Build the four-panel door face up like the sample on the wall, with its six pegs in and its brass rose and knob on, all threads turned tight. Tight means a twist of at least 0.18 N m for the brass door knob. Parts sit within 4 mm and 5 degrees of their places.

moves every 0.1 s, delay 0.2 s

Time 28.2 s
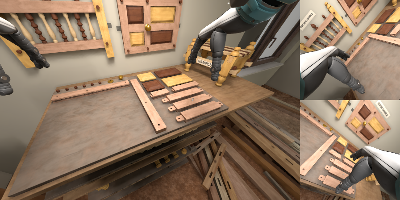C542 R539532322500600500478500598096t515488623i521606624m504606625e611514286 L433526300500600500522500402096t515512623i521394624m504394625e382507239 E487541

hold
R500498500 L500498500
R500493499e498500503 L500493499e500500504
R500487498e497497505 L501487498e501497506
R500482498e496492504 L501482498e502492506
R500477499501500500500e496487502 L500477499501500500500e503488505
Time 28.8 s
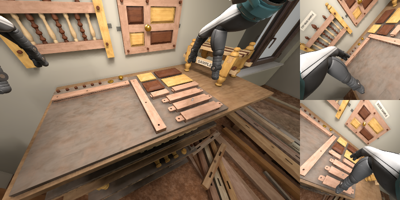C542 R539532322500600500478500598096t515488623i521606624m504606625e610515287 L433525300500600500522500402096t515512623i521394624m504394625e382508240 E487542

R500474500e495484501 L500474499e504485504
R500473500e495482500 L500473500e505483503
R500478500e496484499 L500478500e504484501
R501482500e498486499 L500482500e503486500
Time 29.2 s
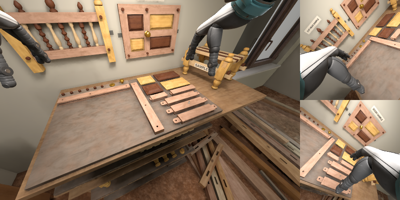C542 R538530327500600501478499598096t515488623i521606624m504606625e607518294 L432524304500600501522501402096t515512623i521394624m504394625e382512248 E487541

R500482500e498485499 L500482500e503485500
R500479500e497483498 L500479500e503482500
R500478500e497482498 L500479500e503482499
R500479500e497482498 L500479501e504482500
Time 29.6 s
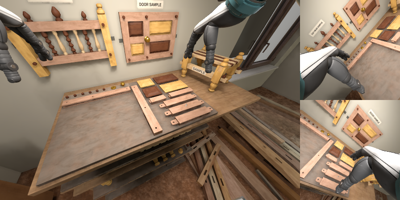C542 R537531330500600501478499598096t515488623i521606624m504606625e605521296 L431524308500600501522501402096t515512623i521394624m504394625e383515251 E487542

R500479501e497483499 L500479501e504483501
R500479501e497482499 L500479500e504482500
R500478500e497482499 L500478500e504482500
R500479500e497483499 L500479501e504483501
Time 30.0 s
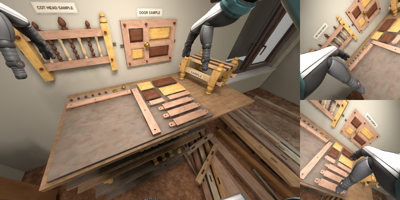C542 R537531334500600501478499598096t515488623i521606624m504606625e603523299 L431525311500600501522501402096t515512623i521394624m504394625e383517254 E487542

R500480501e497483499 L499480501e504483501
R499480501e497483499 L500480501e504483501
R499480500e496484500 L500480500e504484502
R500481500e496485500 L500480501e504485502
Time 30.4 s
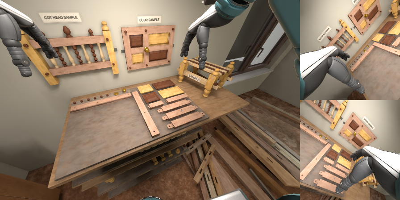C542 R536531337500600501478499598096t515488623i521606624m504606625e601525302 L430525315500600501522501402096t515512623i521394624m504394625e384519258 E487541

R500484501499500500500e496487501 L499484501499500500500e503488502
R500489502e497491501 L500489501e502492503
R500494501e497498502 L500495501e502499504
R500499500e497501502
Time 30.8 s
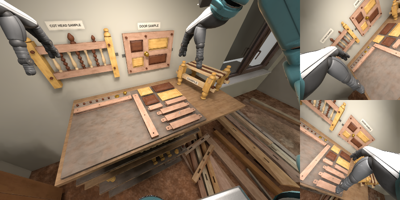C542 R535533340500600500478500598096t515488623i521606624m504606625e599528305 L429526318500600500522500402096t515512623i521394624m504394625e385522261 E487542

Re497502502
hold
hold
hold
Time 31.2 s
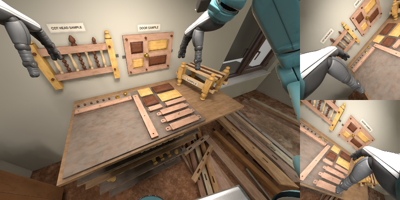C542 R535534341500600500478500598096t515488623i521606624m504606625e598529306 L429528318500600500522500402096t515512623i521394624m504394625e385523262 E487541

B502497495
B508488482
B516476465
B523465450
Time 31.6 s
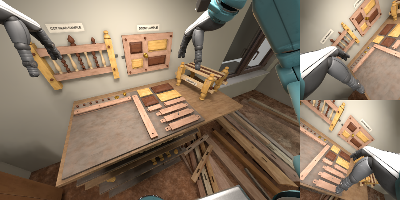C542 R535533341500600500478500598096t515488623i521606624m504606625e597529307 L429528318500600500522500402096t515512623i521394624m504394625e385523262 E487542

B527458440
B529456436
B528457438
B525461444
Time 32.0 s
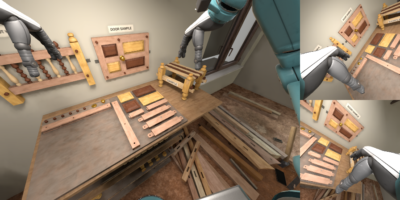C542 R535534341500600500478500598096t515488623i521606624m504606625e593529305 L429528318500600500522500402096t515512623i521394624m504394625e382523257 E487541

B520469455
B513480470
B506491487
hold
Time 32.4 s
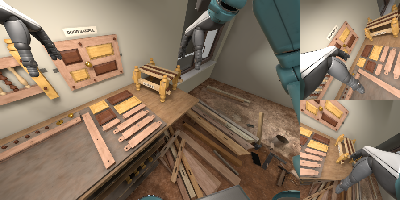C542 R535534341500600500478500598096t515488623i521606624m504606625e595529305 L429528318500600500522500402096t515512623i521394624m504394625e383523259 E487541

hold
hold
hold
hold
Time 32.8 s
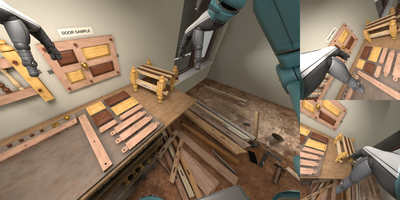C542 R535533341500600500478500598096t515488623i521606624m504606625e598529306 L429528318500600500522500402096t515512623i521394624m504394625e386523263 E487542

hold
hold
hold
hold
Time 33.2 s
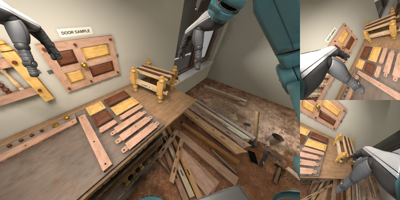C542 R535534341500600500478500598096t515488623i521606624m504606625e598529306 L429528318500600500522500402096t515512623i521394624m504394625e385523263 E487541

E507502
E529509
E561520
E593530
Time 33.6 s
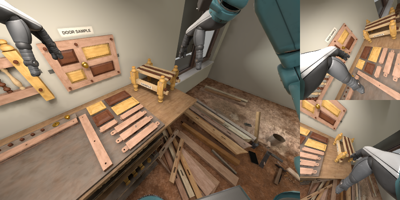C542 R537533340500600500480500598096t515488623i521606624m504606625e599529304 L430527320500600500520500402096t515512623i521394624m504394625e386523264 E488542

E614536
E618538
E604533
E573524
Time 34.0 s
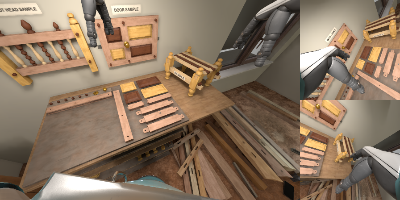C549 R577531319500600500519500598096t515488623i521606624m504606625e621526261 L471525341500600500481500402096t515512623i521394624m504394625e409520307 E511549

hold
hold
hold
hold
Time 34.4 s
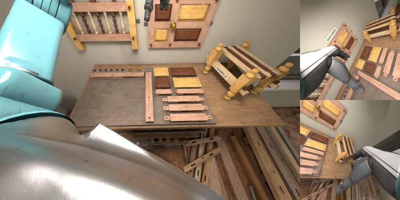C555 R601529292500600500549500587096t515488623i521606624m504606625e625524224 L507523346500600500451500413096t515512623i521394624m504394625e438518333 E529555

hold
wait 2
R507507497501501499500e504502487 L500510501501503500500e491505500
R516516492502501499500e508506474 L500523503501507499500e481510499
R528527487503502498500e510515461 L499538504502512498500e472521499
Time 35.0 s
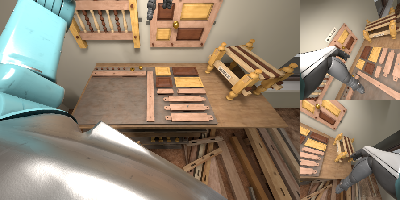C555 R602529291500600500549500587096t515488623i521606624m504606625e625524223 L508523346500600500450500413096t515512623i521394624m504394625e438518334 E530555

R536535483504502498500 L499549506503516498500
R541541481505503497500 L499558507503518497500
R543543480505503497500 L499561507503519497500
R544544479505503497500 L499562507503520496500
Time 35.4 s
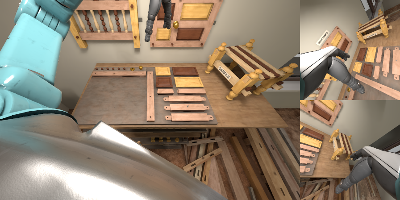C555 R615541285503600505552494585096t515488623i521606624m504606625e628530208 L508541348503600503434504425096t515512623i521394624m504394625e428527333 E530555

R544543479505503496500 L499562508503520496500
R542541480505503496500 L499562508502520496500
R538538482505503497500 L499562508502520496500
R530529486504502498500 L498562509502520495500
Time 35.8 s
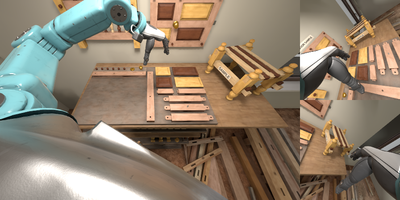C555 R636562276509599513555484582096t515488623i521606624m504606625e625538179 L508571352510599506414512450096t515512623i521394624m504394625e412545327 E530555

R520519491503501498500 L499562509502520495500
R510509496 L499562509502520495500
L499562509501519495500
R500500500 L499558508501517496500
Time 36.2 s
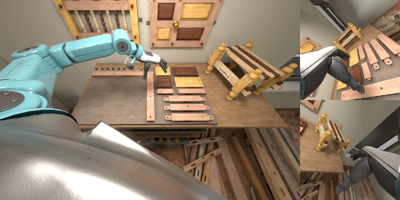C555 R645571272512598517556479580096t515488623i521606624m504606625e622537171 L507594355517598504405518474096t515512623i521394624m504394625e408552324 E530555

L499552506501514497500
L500540504501509498500
L500527502501505499500
L500513501
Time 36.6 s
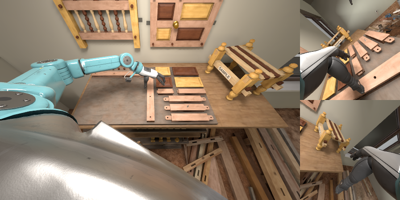C555 R645571271512598517557479580096t515488623i521606624m504606625e622536171 L507618358523597500403523496096t515512623i521394624m504394625e412563323 E530555

L500504500501501500500
hold
hold
L500507501
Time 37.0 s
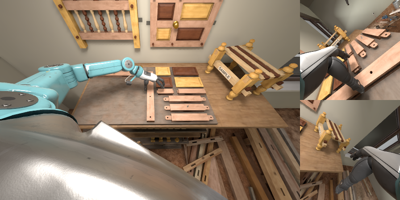C555 R645571271512598517557479580096t515488623i521606624m504606625e622537171 L507623358524597500403524500096t515512623i521394624m504394625e415567322 E530555

L500514501
L500517500
L500515500
L500510500
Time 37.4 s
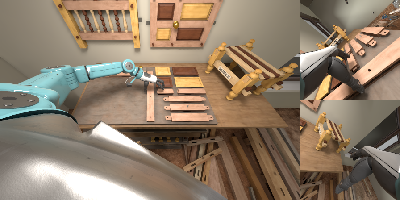C555 R645571271512598517557479580096t515488623i521606624m504606625e622537171 L507627358524597500403524500096t515512623i521394624m504394625e415569322 E530555

hold
hold
hold
L505499500e503498503
L509499500e507498505
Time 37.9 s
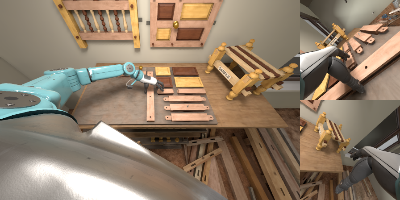C555 R645571271512598517557479580096t515488623i521606624m504606625e622537171 L507630358524597500403524500096t515512623i521394624m504394625e416571321 E530555

L511500500
L510500500
L506499500
L502497500t500498501
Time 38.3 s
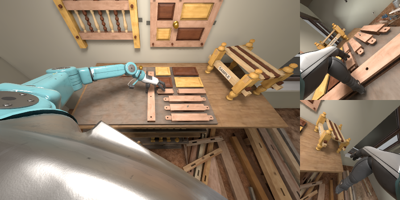C555 R645571271512598517557479580096t515488623i521606624m504606625e622537171 L510630358524597500403524500096t515514623i521394624m504394625e418570322 E530555

L500492499
L499487500t500498501
L499485500
L498486500
